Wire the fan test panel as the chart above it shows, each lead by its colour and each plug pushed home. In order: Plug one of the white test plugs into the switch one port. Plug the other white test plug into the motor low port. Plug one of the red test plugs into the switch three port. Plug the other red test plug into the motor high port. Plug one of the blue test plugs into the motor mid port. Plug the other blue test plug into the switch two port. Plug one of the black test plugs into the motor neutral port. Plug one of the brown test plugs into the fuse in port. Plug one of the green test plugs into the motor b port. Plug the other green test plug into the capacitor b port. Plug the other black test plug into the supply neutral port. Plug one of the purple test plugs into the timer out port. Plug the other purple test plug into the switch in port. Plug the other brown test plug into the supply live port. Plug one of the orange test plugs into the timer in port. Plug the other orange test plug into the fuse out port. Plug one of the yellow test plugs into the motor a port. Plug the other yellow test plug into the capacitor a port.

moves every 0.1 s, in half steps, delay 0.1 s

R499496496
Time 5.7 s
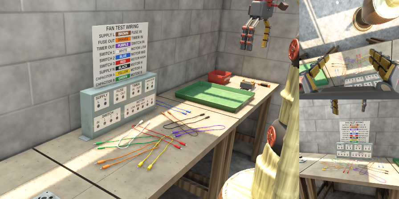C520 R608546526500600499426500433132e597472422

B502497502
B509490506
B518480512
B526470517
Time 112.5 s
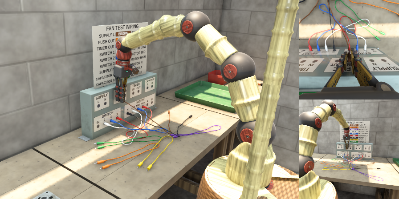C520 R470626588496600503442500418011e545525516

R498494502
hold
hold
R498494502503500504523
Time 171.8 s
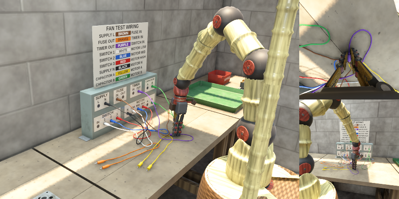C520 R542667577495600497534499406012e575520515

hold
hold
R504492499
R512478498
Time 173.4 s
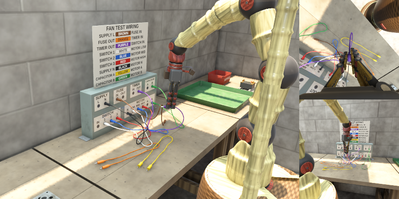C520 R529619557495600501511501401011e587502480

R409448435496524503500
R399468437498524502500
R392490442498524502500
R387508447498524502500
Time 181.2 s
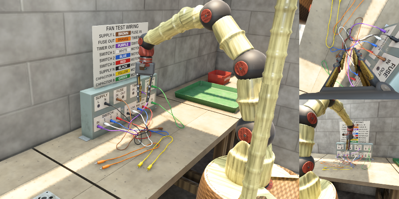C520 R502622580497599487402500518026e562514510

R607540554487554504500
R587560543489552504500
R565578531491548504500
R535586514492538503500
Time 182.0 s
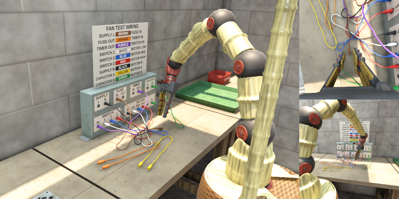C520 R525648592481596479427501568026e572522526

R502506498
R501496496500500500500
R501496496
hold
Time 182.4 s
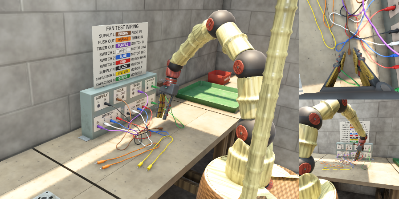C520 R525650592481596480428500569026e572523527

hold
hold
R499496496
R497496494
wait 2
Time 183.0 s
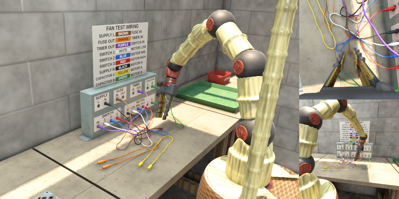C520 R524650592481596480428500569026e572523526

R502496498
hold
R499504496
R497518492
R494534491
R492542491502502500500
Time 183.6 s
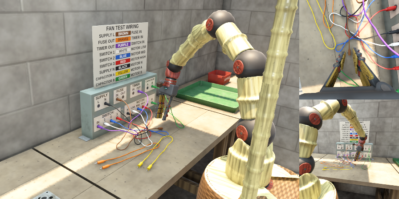C520 R524652592481596480428500569026e571524527

R492544489
R492540489
R494532489
R495522493
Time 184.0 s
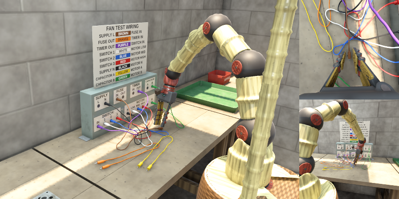C520 R522661590481596480428500570026e569527529

R497512494
hold
hold
hold
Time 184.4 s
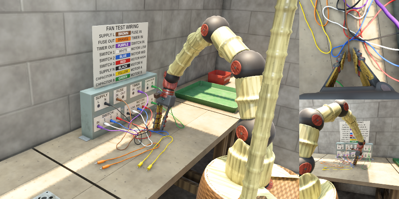C520 R522665589481596480428500570026e568529531

R501496496500500500474
hold
hold
hold
hold
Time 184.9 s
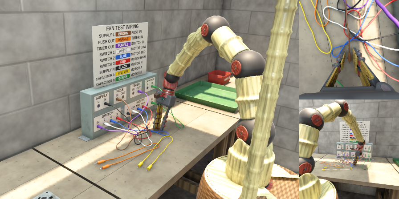C520 R522665589481596480428500570026e568529530

hold
hold
hold
hold
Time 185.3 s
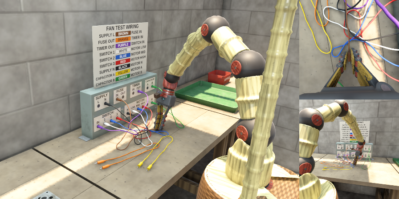C520 R522665589481596480428500570012e568529530

hold
hold
hold
hold
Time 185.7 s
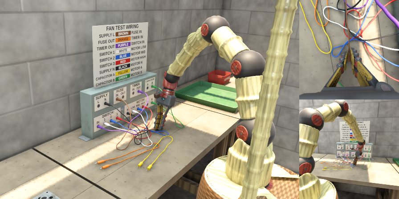C520 R522665589481596480428500570011e568529530

hold
R496478491
R493456483
R489430474502498500500
R490418467502490498500
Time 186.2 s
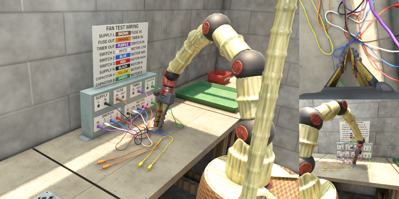C520 R521660587481596481428500570011e569527528

R487406464503474495500
R485398464505456495500
R486396466507444495500
R484398468507440495500
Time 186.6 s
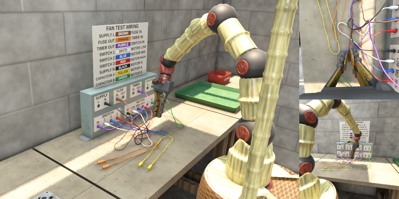C520 R518641581487597481415499553011e570518517

R467414463507440495500
R445432457509440496500
R426458449509440496500
R415474444510440498500
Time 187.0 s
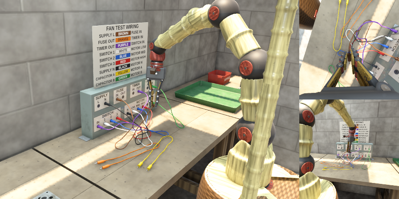C520 R510625573498599485401500513011e568512508

R412486441510440500500
R412488441511442504500
R412488441509442506500
R412490443509442506500
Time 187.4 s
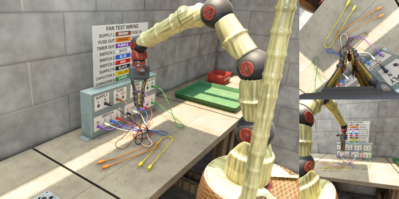C520 R491622561503600493404501471011e561512501

R409492447509442506500
R409496456509442506500
R410504474507444507500
R416512495505450507500
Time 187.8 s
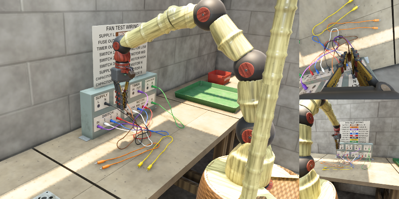C520 R472622551501600500424501435011e554513496

R428516519503464508500
R443516535501480506500
R460512536501492504500
R474506527
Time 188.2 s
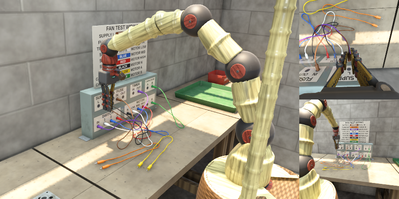C520 R458625555498600502441500419011e544519500

R488500512
R499496504
hold
hold
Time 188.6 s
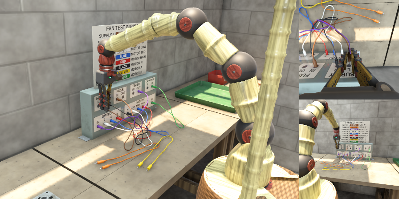C520 R455626558497600502441500419011e541522502

hold
hold
R504496501
R507496503
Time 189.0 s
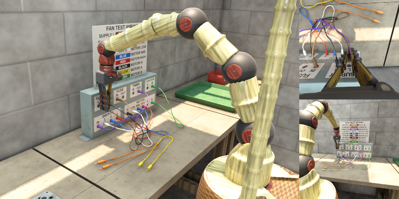C520 R455626558497600502441500419011e541522502

hold
hold
hold
R496496503
R491496508
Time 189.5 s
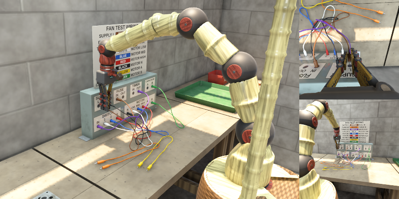C520 R455626558497600502441500419011e541522502

R491496508
R495498507
R497496505
R497496505
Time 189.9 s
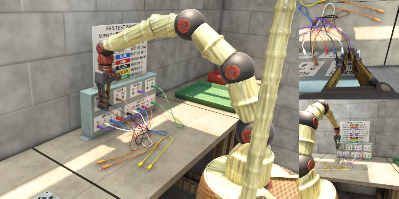C520 R453626559498600502441500419011e539523503

R497498505
hold
hold
R500496502503500504500
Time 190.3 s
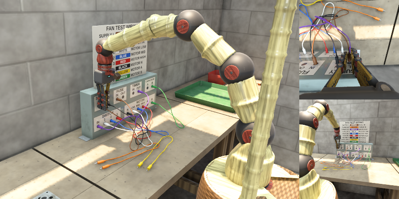C520 R452626560497600502441500419011e538524504

R501494504503500506500
R501492504505500507500
R499490504505500507500
R495488507
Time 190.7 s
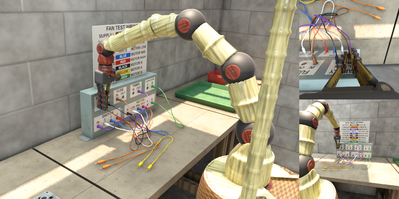C520 R452627560495600504441500419011e540523503

R492486510
R488486512
R486488515
R488488514
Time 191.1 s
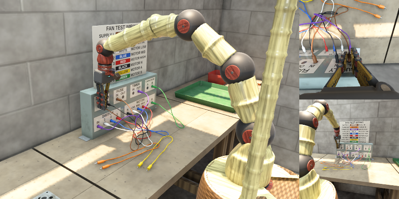C520 R451626561495600504441500419011e539523504

R490488512
R490488512
hold
R495490507
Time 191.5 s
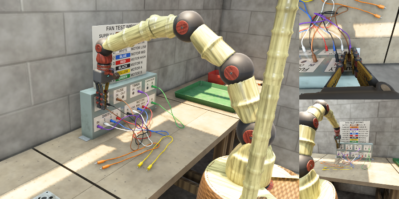C520 R451626561496600503441500419011e538525505

R499492504
R501492504
hold
hold
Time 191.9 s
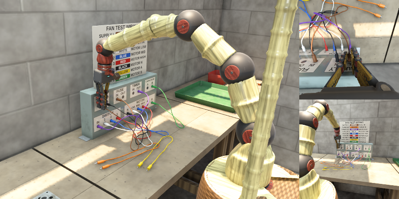C520 R451626561495600504441500419011e538524504

R501492504503500504523
hold
hold
hold
hold
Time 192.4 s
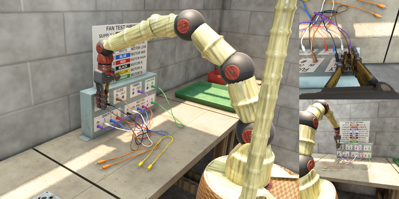C520 R451626561494600504441500419011e539523504

hold
hold
hold
hold
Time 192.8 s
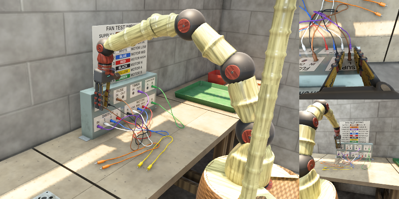C520 R450625562493600505441500419034e539523504

R502496500
R504486499
R508468497
R516446489500496500500
R525430481500486500500
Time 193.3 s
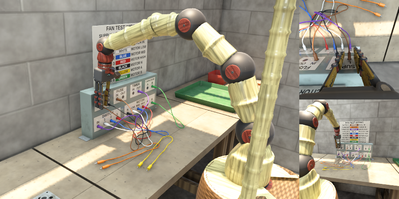C520 R451623562493600505441500419034e540522503

R531444456500472500500
R531478423500456500500
R530518395500444498500
R525538384499438496500
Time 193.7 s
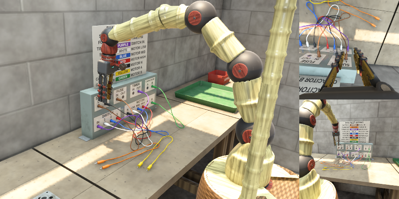C520 R456614553492600504457500410034e548515496

R522548384499436496500
R522550384498436498500
R524552384498436498500
R524550384498438498500
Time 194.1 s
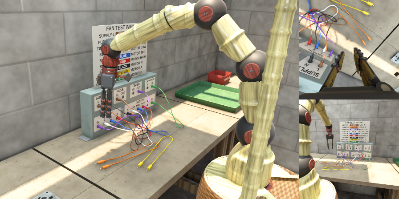C520 R460623529493600501501501400034e553511487

R521556392500440498500
R518564407500442498500
R514570430500448498500
R511570457498458498500
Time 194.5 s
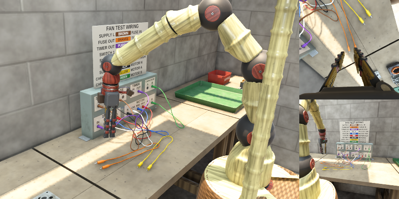C520 R464635507494600499543501410034e553511480

R506562479498470500500
R505550493498484500500
R502530500
hold
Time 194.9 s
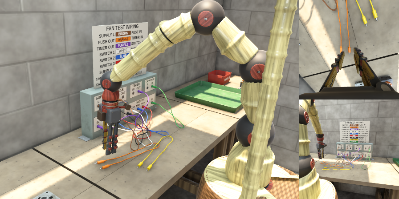C520 R465649500496600497562500422034e548515480

R502500500500500502500
hold
hold
R504512501500500500492
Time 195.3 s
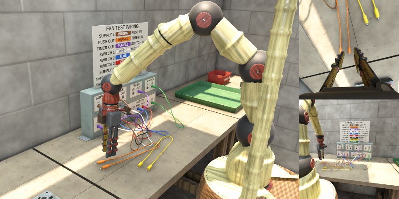C520 R465651500495600497563500422034e547516480

R504530501
R506546501500502500500
R504548501500504500500
R506546499
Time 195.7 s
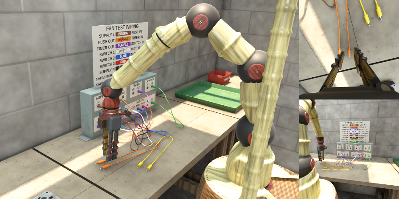C520 R465657500496600497562500422034e544518481

R504542499
R504530499
R502520502
R504510501
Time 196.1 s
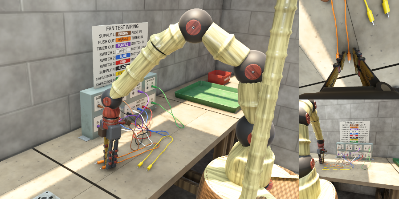C520 R466666500496600497561500421026e540522482

hold
hold
R504504501500500500474
hold
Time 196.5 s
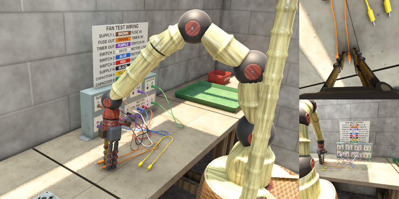C520 R466667500496600497561500421026e539523482

R504504501500500502500
hold
hold
R502502502
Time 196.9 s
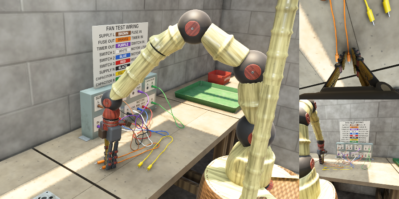C520 R466667500496600497561500421015e539523482

hold
hold
hold
hold
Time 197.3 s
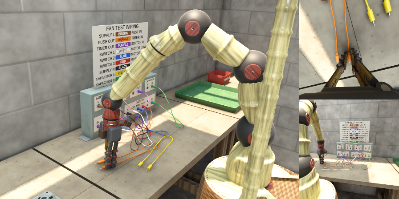C520 R466667500496600497561500421011e539523482

R505490503
R509472506
R518446511
R525422514
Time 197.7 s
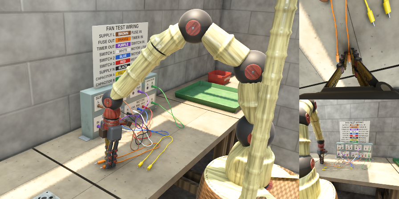C520 R466666501496600497561500421011e541521482

R532406521500506500500
R536396530500514498500
R546394542500522498500
R555398557500528498500
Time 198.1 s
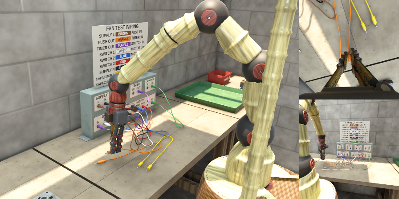C520 R472648505495600497558501418011e553513481

R566412569500532498500
R574426580500534498500
R577442588500534498500
R580456595502534498500
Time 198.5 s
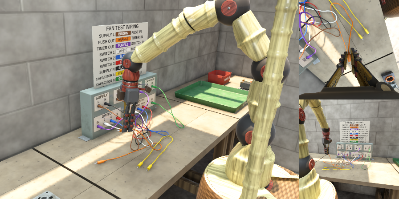C520 R484630518494600498539500408011e568506480

R581464599502536498500
R583468599502536498500
R583466599502534498500
R583466599502534498500
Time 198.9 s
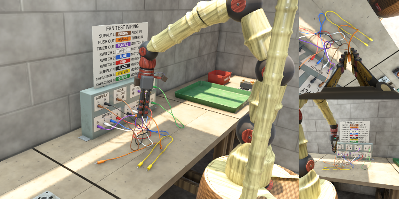C520 R500623538494600499516500401011e577503481

R581468601502534498500
R581470601502534498500
R569476601502534498500
R543488604502534500500
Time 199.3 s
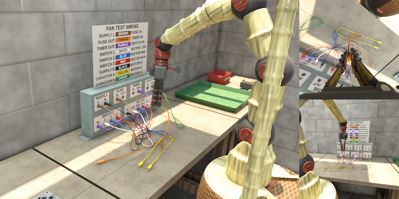C520 R516617557494600500493500400011e581503485

R508502608502534500500
R472514613502536498500
R450520615502536498500
R439522613502534500500
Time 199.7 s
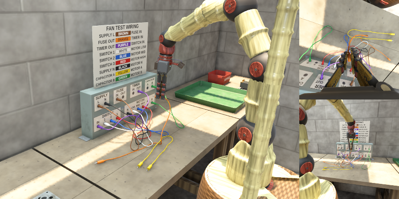C520 R519616579495600501469500405011e576506498

R437522603502532502500
R437526589502530502500
R436526573502522502500
R441524554502514502500
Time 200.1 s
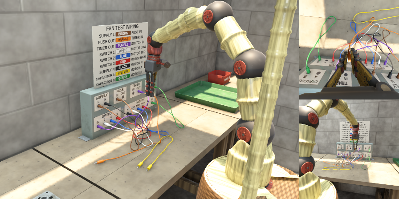C520 R507622601496600502448500414011e564517516

R450518538502508502500
R462510525
R476504515502502502500
R489498506
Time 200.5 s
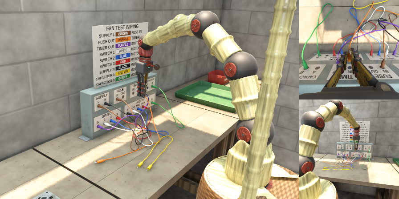C520 R496626610496600502442500418011e556525525

hold
hold
hold
hold
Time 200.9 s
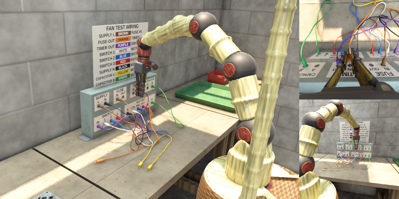C520 R495626611496600503442500419011e556526526

hold
R499496494
hold
hold
hold
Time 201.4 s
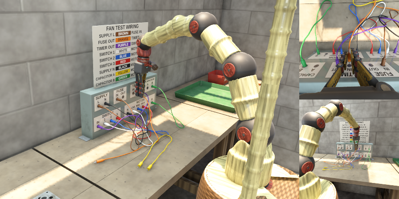C520 R494626611496600503442500419011e556526526

R496496501
R493496505
R493496505
R494498503
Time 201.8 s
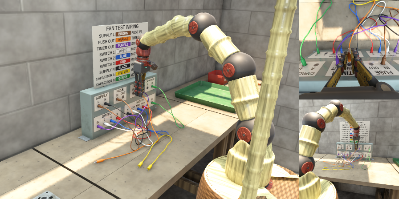C520 R493626612496600503442500419011e555526526

R494496503
R492496503
R494496503502500502500
R494496501503500504500
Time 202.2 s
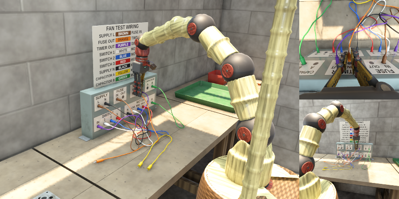C520 R492626613496600503442500419011e554528528

R494494501505500505500
R492494503505500505500
R491492504
R489490506
